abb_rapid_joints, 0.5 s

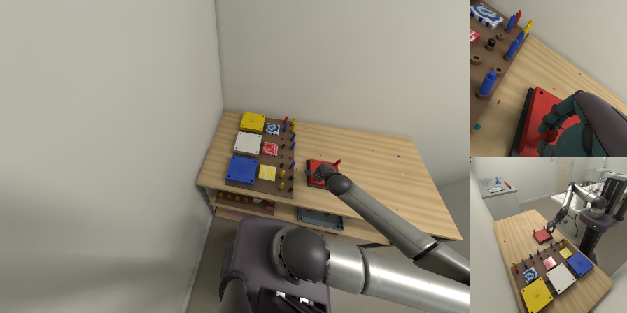R joints 94 83 72 130 41 -48 -109, 441 -166 81, 10 -2 -99, 97 -21 11, 10, tips 15 33 124, 24 56 125, 7 60 125, -10 43 56, -22 41 51. Torso joints 727. Base. Camera 10 166 800, 54 12 -83, 21 -98 0
MoveAbsJ [93.8,82.9,71.8,129.9,40.8,-48.4,-109.3], vmax, fine, tool0;
g_MoveTo 9.5;
Set_thumb [14.6,33.1,123.9];
Set_index [23.9,55.5,125.3];
Set_middle [6.5,59.7,125.1];
Set_ring [-10.0,42.9,55.8];
Set_little [-21.6,41.4,51.3];
Set_torso [727.4];
Set_base [0.0,0.0,0.0];

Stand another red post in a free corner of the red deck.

MoveAbsJ [93.4,84.0,70.6,129.5,38.9,-48.5,-108.7], vmax, fine, tool0;
g_MoveTo 0.0;
Set_thumb [15.9,43.5,120.6];
Set_index [22.6,50.5,123.5];
Set_middle [6.3,54.2,123.0];
Set_ring [-10.1,43.2,55.6];
Set_little [-21.1,41.4,51.3];
